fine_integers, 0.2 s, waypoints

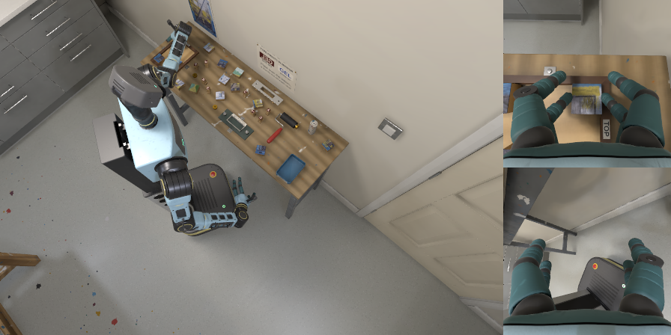R 301 -174 692, 33 77 -54, 36 -63 -69, 112, tips 19 -66 131, 19 66 131, -19 66 131, -19 -66 131. L 221 770 863, -29 56 -78, 89 46 0, 57, tips 19 37 131, 19 -37 131, -19 -30 131, -19 29 131. Base. Camera 269 -622 2324, 6 32 -95, 94 -34 -5
30074,-17414,69166,-21863,-2325,-5900,11170,1859,-6591,13113,1857,6579,13118,-1857,6580,13117,-1857,-6578,13118,22126,76974,86293,-13146,-21539,-4634,5718,1858,3650,13103,1857,-3687,13136,-1857,-2991,13135,-1857,2919,13121,0,0,0

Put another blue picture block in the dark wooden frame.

30079,-17399,69169,-21848,-2311,-5869,11170,1859,-6583,13116,1857,6567,13122,-1857,6567,13122,-1857,-6567,13122,22115,77035,86274,-13025,-21601,-4655,5598,1858,3651,13102,1857,-3733,13135,-1857,-2591,13085,-1857,2619,13071,11,-26,0
